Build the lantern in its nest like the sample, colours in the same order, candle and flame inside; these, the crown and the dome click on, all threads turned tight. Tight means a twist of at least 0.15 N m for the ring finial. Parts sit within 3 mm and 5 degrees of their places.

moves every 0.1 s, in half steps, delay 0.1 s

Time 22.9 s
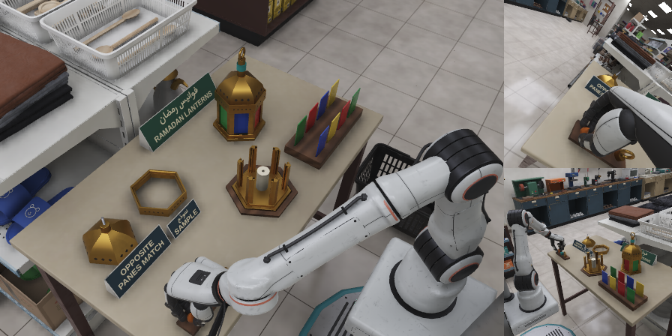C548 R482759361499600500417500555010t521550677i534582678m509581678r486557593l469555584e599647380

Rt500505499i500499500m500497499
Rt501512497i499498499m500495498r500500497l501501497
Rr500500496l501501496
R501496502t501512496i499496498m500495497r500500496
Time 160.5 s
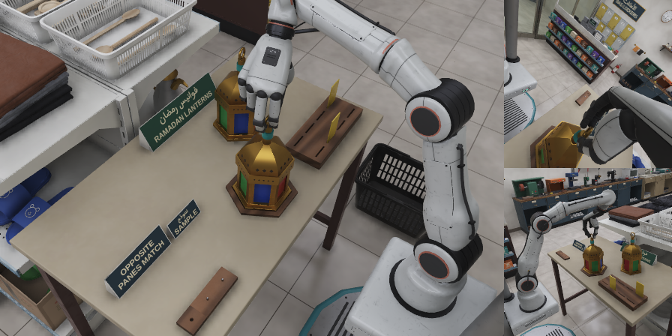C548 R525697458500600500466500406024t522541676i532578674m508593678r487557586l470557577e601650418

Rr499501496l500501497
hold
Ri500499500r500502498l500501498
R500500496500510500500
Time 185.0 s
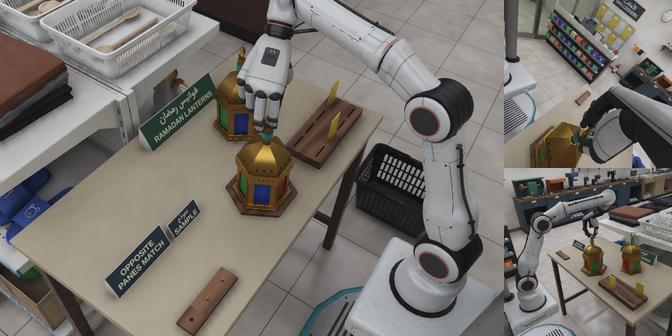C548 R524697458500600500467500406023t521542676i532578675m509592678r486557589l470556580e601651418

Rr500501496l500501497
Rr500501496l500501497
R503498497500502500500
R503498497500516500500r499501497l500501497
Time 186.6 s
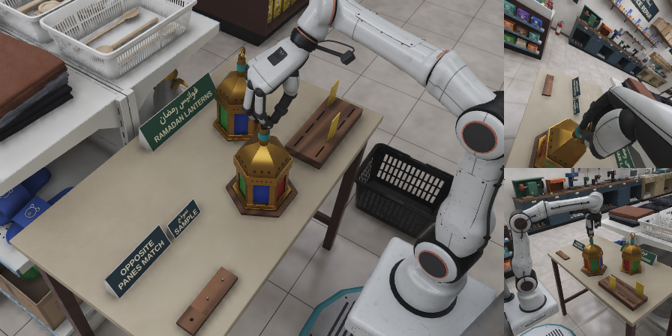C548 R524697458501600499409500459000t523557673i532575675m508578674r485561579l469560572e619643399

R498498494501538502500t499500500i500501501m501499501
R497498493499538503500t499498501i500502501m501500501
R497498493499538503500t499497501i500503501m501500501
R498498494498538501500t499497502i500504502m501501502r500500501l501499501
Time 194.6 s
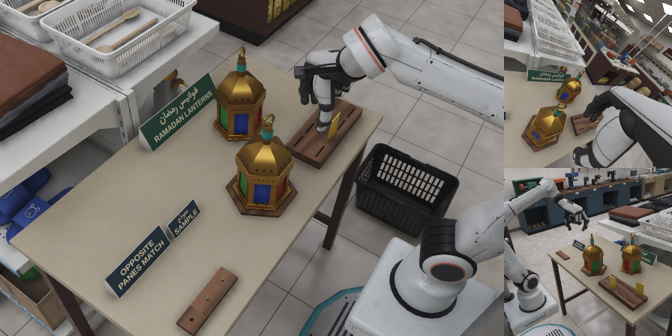C548 R547676443500600500484500599070t521521677i534612678m509612678r486557594l470556585e651646383

hold
hold
hold
hold
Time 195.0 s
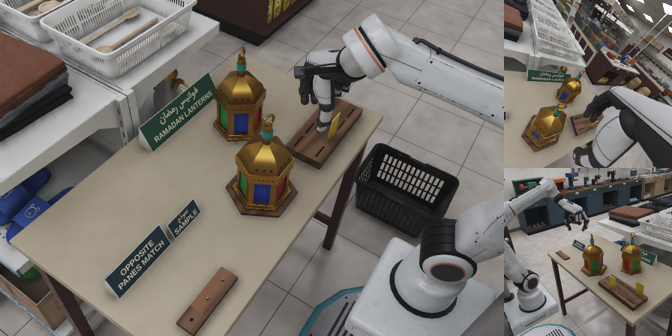C548 R547676443500600500484500599070t521521677i534612678m509612678r486557594l470556585e651646383

hold
hold
hold
hold
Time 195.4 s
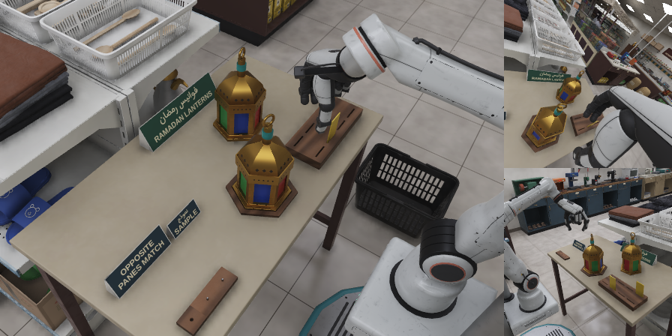C548 R547676443500600500484500599070t521521677i534612678m509612678r486557594l470556585e651646383

done
